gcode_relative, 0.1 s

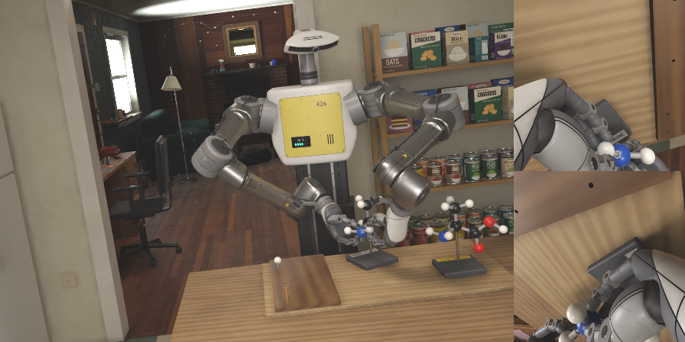R 520 130 116, 73 67 8, -2 14 -99, 14, tips 16 36 134, 26 66 135, 6 67 137, -11 43 72. L 582 174 135, -82 -53 -21, -16 -14 98, 12, tips 16 -34 134, 26 -62 135, 7 -63 135, -11 -47 60. Base. Camera 2174 164 648, -97 -18 -19, -16 98 -12

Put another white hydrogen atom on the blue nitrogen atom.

T1 G91 G1 X0.0 Y0.0 Z0.0 A0.0 B0.0 C0.0 S12.5
T1 M100 (index) 0.1 -0.6 1.1
T2 G91 G1 X0.0 Y0.0 Z0.0 A0.0 B0.0 C0.0 S0.0
